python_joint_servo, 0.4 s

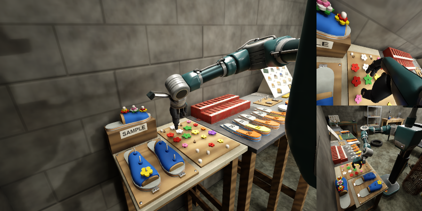R joints 88 22 -104 98 51 -90 113, 572 -21 116, 0 -1 -100, 86 -51 0, 42, tips 15 18 124, 24 75 126, 6 75 125, -10 40 65, -21 40 59. Torso joints 727. Base. Camera 39 289 419, 87 -38 -32, -42 -90 -10
arm.servo_j([1.537, 0.385, -1.814, 1.718, 0.886, -1.564, 1.965])
arm.gripper.move(0.042)
arm.move_thumb(0.015, 0.018, 0.124)
arm.move_index(0.024, 0.075, 0.126)
arm.move_middle(0.006, 0.075, 0.125)
arm.move_ring(-0.010, 0.040, 0.065)
arm.move_little(-0.021, 0.040, 0.059)
torso.move(0.727)
base.move(0.000, 0.000, 0.000)

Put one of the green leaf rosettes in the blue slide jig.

arm.servo_j([1.531, 0.555, -1.854, 1.618, 0.838, -1.296, 1.695])
arm.move_little(-0.021, 0.039, 0.059)
torso.move(0.723)
